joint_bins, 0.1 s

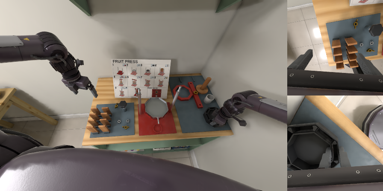R joints 80 54 -117 76 -54 2 54, 484 -388 38, 0 0 -100, -87 50 0, 18. L joints -30 117 15 111 -65 15 125, 412 399 250, 0 0 -100, 0 -100 0, 110. Torso joints 830. Base. Head 11 54. Camera 127 14 731, 57 11 -82, 19 -98 0

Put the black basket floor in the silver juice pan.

132 131 129 133 124 127 129 20 128 128 128 128 128 128 128 255 128 128 128 128 128 128
